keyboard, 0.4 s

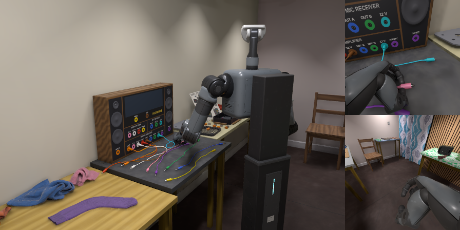R 644 495 1986, -11 84 53, 99 13 0, 10, tips 18 27 108, 26 65 109, 6 44 75, -13 40 67. L 60 704 1914, 27 89 36, 90 -11 -41, 1, tips 18 -33 106, 25 -56 108, 6 -44 71, -13 -40 62. Base. Camera 702, 0 25 97, 100 1 0

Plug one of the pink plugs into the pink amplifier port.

R> x1 L> d2 r6 s2 x1 thumb 1 -5 -2 index 0 5 -3 middle 0 0 -3 ring 0 0 -3
